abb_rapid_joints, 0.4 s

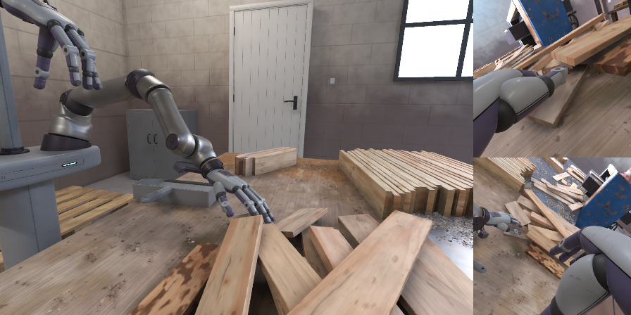R joints -23 14 117 -56 30 54, 513 -148 324, 0 0 -100, 99 13 0, 106, tips 16 -12 136, 28 115 137, 5 116 138, -18 116 134. L joints -8 77 62 -2 -10 -10, 771 59 -5, 26 -25 -93, -93 20 -32, 30, tips 75 -97 95, 31 -138 124, 5 -148 131, -20 -139 125. Camera 1013 -472 288, -40 89 -21, 91 41 1
T_ROB_R: MoveAbsJ [-22.6,14.0,117.0,-56.2,29.7,53.7], vmax, fine, tool0;
T_ROB_R: g_MoveTo 105.6;
T_ROB_R: Set_thumb [16.4,-12.1,135.7];
T_ROB_R: Set_index [28.4,114.7,137.3];
T_ROB_R: Set_middle [5.5,115.7,137.9];
T_ROB_R: Set_ring [-17.6,115.8,133.9];
T_ROB_L: MoveAbsJ [-7.5,76.7,62.0,-1.6,-9.7,-10.4], vmax, fine, tool0;
T_ROB_L: g_MoveTo 29.6;
T_ROB_L: Set_thumb [75.4,-96.8,94.9];
T_ROB_L: Set_index [31.0,-138.4,124.2];
T_ROB_L: Set_middle [5.5,-147.6,131.2];
T_ROB_L: Set_ring [-19.9,-139.2,125.1];

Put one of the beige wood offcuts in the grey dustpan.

T_ROB_R: MoveAbsJ [-22.6,14.0,117.0,-56.3,29.8,53.8], vmax, fine, tool0;
T_ROB_L: MoveAbsJ [-8.1,72.0,71.5,13.8,-11.9,-25.7], vmax, fine, tool0;
T_ROB_L: g_MoveTo 29.7;
T_ROB_L: Set_thumb [75.6,-96.8,94.9];
T_ROB_L: Set_index [31.1,-138.4,124.1];
T_ROB_L: Set_middle [5.5,-147.4,131.3];
T_ROB_L: Set_ring [-19.8,-139.4,125.5];
